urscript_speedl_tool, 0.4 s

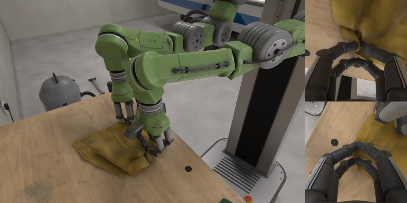R -75 446 533, 13 99 -5, -33 0 -94, 0, tips 18 -2 147, 18 7 148, -18 6 147, -18 -8 147. L -5 470 436, 5 100 6, -74 0 67, 0, tips 18 11 144, 18 -4 140, -18 -5 141, -18 5 141. Camera 1364, -1 58 82, 100 3 0

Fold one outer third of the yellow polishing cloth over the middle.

speedl(in_tool([0.000, 0.000, 0.000, 0.00, 0.00, 0.00]), a=5) # right
rq_move(255) # right
set_thumb([0.000, 0.000, 0.000]) # right
set_index([0.000, 0.000, 0.000]) # right
set_middle([0.000, 0.000, 0.000]) # right
set_ring([0.000, 0.000, 0.000]) # right
speedl(in_tool([0.000, 0.013, 0.000, 0.00, 0.00, 0.00]), a=5) # left
rq_move(255) # left
set_thumb([0.000, 0.000, 0.000]) # left
set_index([0.000, 0.002, -0.001]) # left
set_middle([0.000, 0.003, -0.002]) # left
set_ring([0.000, -0.002, -0.002]) # left
